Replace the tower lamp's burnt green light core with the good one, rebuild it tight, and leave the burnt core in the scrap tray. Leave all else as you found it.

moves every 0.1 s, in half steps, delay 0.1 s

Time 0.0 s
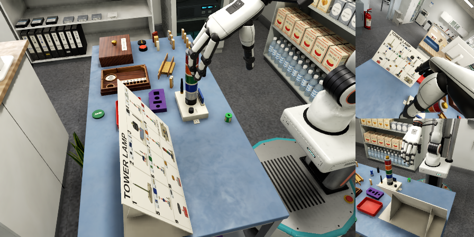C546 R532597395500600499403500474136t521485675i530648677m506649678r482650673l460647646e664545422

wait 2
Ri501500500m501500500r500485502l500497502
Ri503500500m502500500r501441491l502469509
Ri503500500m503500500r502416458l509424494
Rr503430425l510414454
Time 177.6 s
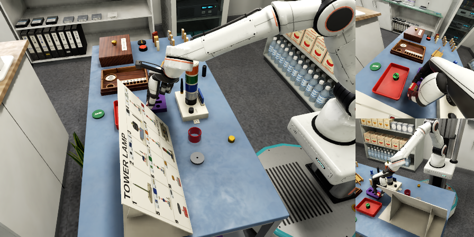C546 R469656427468593483484513598012t521543677i522591678m509562591r486559581l469559573e598562407

Rm500502498r500502498l500501499
hold
R503488497501494496500
R506470494502486490500
R509454493504480484500
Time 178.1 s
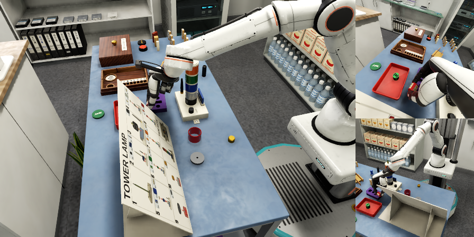C546 R469656427469594483483513598013t521543677i522591678m509564589r486560579l469560572e598562407

R512444491505474481500
R518440481506472479500
R532440471508472479500
R547450460506478483500
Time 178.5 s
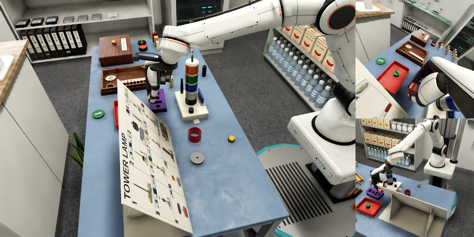C546 R474643423488598482465513593013t521543677i522591678m509564589r486560579l469560572e600561407

R563462450507486488500
R574474444508492490500
R578478439508494490500
R576484438507494492500
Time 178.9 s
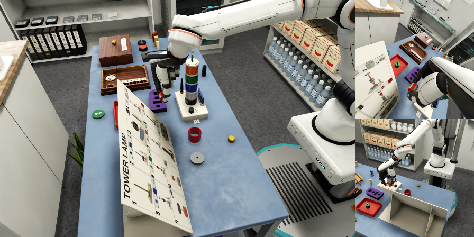C546 R488636412498599487457511589013t521543677i522591678m509564589r486560579l469560572e611554403

R575492436507496492500
R570502432504498495500
R563514425
R557526425498500499500
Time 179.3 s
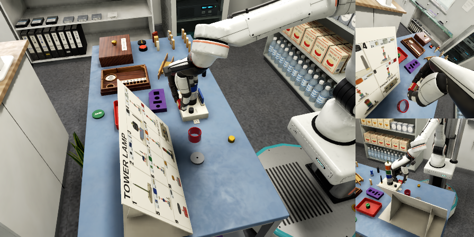C546 R503635398501600491454508589013t521543677i522591678m509564589r486560579l469560572e622550399

R553536424496500501500
R551538425495500502500
R551538423494502504500
R551536425494502504500
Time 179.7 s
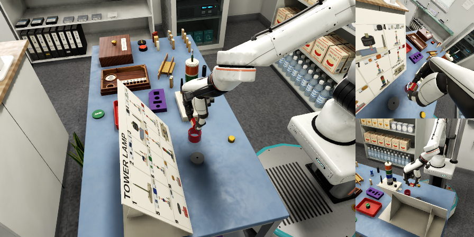C546 R515643381499599490454509589013t521543677i522591678m509564589r486560579l469560572e627548397

R551538425494502504500
R549538424494502504500
R549538424495502502500
R548538426495502502500
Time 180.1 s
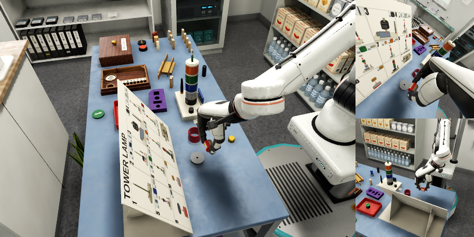C546 R525651364495599487456510589013t521543677i522591678m509564589r486560579l469560572e630548393

R548540428494502504500
R538544443495500502500
R523550466
R509548486
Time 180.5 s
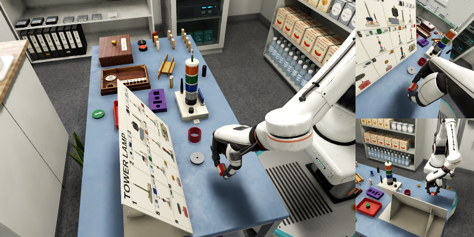C546 R534661350492599485457510589013t521543677i522591678m509564589r486560579l469560572e629549388

R505540498
R503530503
R501520503497500501500
R499512502
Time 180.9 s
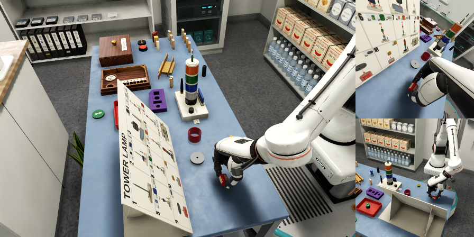C546 R534670348493598484457511589013t521543677i522591678m509564589r486560579l469560572e626550386

R501504503
hold
hold
hold
